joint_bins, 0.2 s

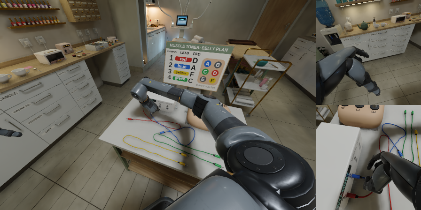R joints 57 44 -51 70 -131 100 10, 643 -249 65, 60 -12 -79, -73 -49 -47, 9, tips 17 28 107, 26 64 109, 6 44 75, -13 40 66. L joints 43 105 -39 111 -112 55 -85, 580 364 266, 40 -27 -88, -64 -77 -6, 71, tips 17 13 122, 29 -105 124, 6 -44 75, -13 -40 67. Torso joints 572. Base. Head -27 42. Camera 124 -38 594, 66 -34 -67, -45 -89 0

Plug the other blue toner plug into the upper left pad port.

125 143 124 154 130 127 113 25 128 128 128 128 128 128 128 128 128 128 128 128 128 128 128 128 128 128 128 189 128 128 128 128 128 128 128 128 128 128 128 128 128 128 128 128 128 128
